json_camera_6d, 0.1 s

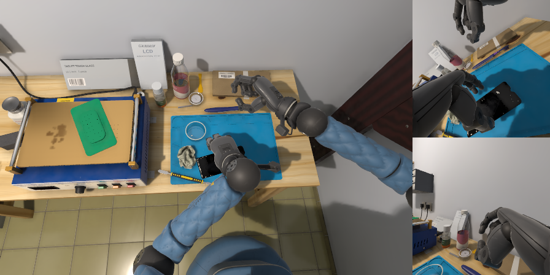R 81 -120 694, -76 7 65, -22 -96 -15, 5, tips 17 32 107, 25 62 109, 6 44 75, -13 40 66. L 57 60 723, -3 40 92, 30 88 -37, 68, tips 17 -4 123, 27 -89 125, 6 -90 124, -16 -90 121. Camera 728, 3 -39 -92
{"right": {"position": [0.081, -0.120, 0.694], "rotation": [-0.612, 0.256, -0.749, -0.219, -0.964, -0.151], "gripper": 0.005, "thumb": [0.017, 0.032, 0.107], "index": [0.025, 0.062, 0.109], "middle": [0.006, 0.044, 0.075], "ring": [-0.013, 0.040, 0.066]}, "left": {"position": [0.057, 0.060, 0.723], "rotation": [0.953, -0.266, 0.145, 0.302, 0.877, -0.374], "gripper": 0.068, "thumb": [0.017, -0.004, 0.123], "index": [0.027, -0.089, 0.125], "middle": [0.006, -0.090, 0.124], "ring": [-0.016, -0.090, 0.121]}}

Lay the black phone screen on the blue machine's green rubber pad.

{"right": {"position": [0.081, -0.120, 0.694], "rotation": [-0.612, 0.256, -0.749, -0.219, -0.964, -0.150], "gripper": 0.005, "thumb": [0.017, 0.032, 0.107], "index": [0.026, 0.062, 0.109], "middle": [0.006, 0.044, 0.074], "ring": [-0.013, 0.040, 0.066]}, "left": {"position": [0.056, 0.062, 0.727], "rotation": [0.953, -0.266, 0.146, 0.302, 0.878, -0.371], "gripper": 0.069, "thumb": [0.017, -0.004, 0.123], "index": [0.028, -0.089, 0.125], "middle": [0.006, -0.090, 0.124], "ring": [-0.016, -0.090, 0.121]}}
